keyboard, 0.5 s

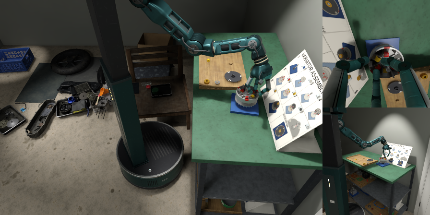R 414 832 890, -2 100 -3, -67 1 75, 31, tips 0 -28 153, 19 11 153, -18 11 153. Base. Camera 964, -4 72 69, 100 6 0

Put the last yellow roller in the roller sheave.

> a30 r17 w76 e6 l1 x27 thumb 0 15 -5 index -15 -9 -7 middle 15 -9 -8
